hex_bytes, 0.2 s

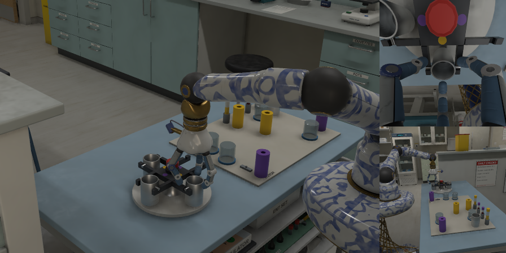R 32 673 1078, 2 100 -1, 96 -2 27, 59, tips 0 -38 146, 33 19 146, -31 18 146. Base. Camera 764, 1 44 90, 100 -3 0

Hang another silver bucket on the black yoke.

800800800800800800CCC8008B47D171D7807B68BE7907B9800800800
